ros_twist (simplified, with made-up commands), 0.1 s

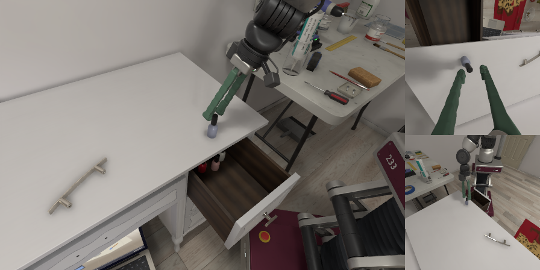R 546 -165 287, 33 8 -94, 56 79 26, 38. Camera 562 279 671, 1 -68 -73, -99 -12 9

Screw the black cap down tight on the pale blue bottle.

twist: {linear: {x: -0.003, y: 0.004, z: 0.007}, angular: {x: -0.56, y: 0.16, z: 1.87}}
gripper: {position: 0.038}
